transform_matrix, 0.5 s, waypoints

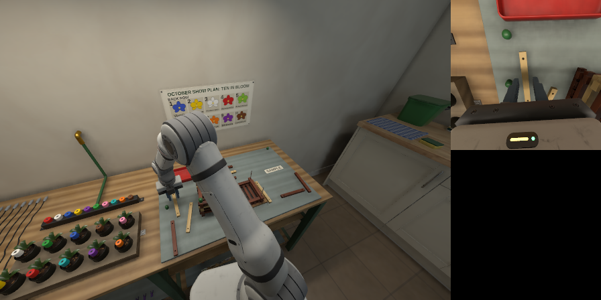R 515 288 60, 0 0 -100, 21 -98 0, 29. Camera 7 131 726, 77 -17 -62, -22 -98 0
matrix: 0.979 0.205 0.004 0.515 0.205 -0.979 0.003 0.288 0.004 -0.002 -1.000 0.060; gripper: 0.029

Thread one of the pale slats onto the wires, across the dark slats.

matrix: 0.979 0.206 0.003 0.514 0.206 -0.979 0.002 0.289 0.004 -0.001 -1.000 0.027
